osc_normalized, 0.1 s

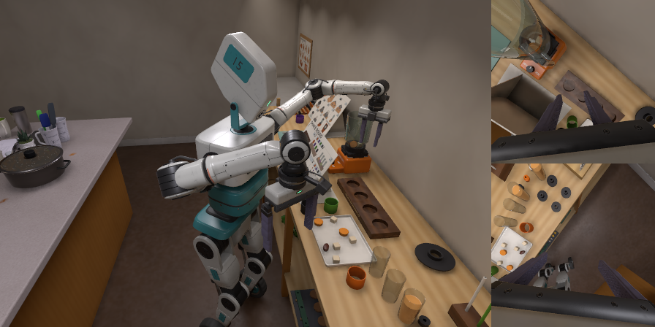R 430 -359 361, 0 0 -100, -42 -91 0, 128. L 463 474 270, -1 1 -100, 99 -12 -1, 54. Base. Camera 651 -913 932, -46 73 -51, 85 52 -2

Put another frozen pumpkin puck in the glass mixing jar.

[0.000, 0.000, 0.000, 0.000, 0.000, 0.000, -1.00, 0.032, -0.107, -0.094, -0.005, 0.003, 0.025, 0.11, 0.000, 0.000, 0.000]
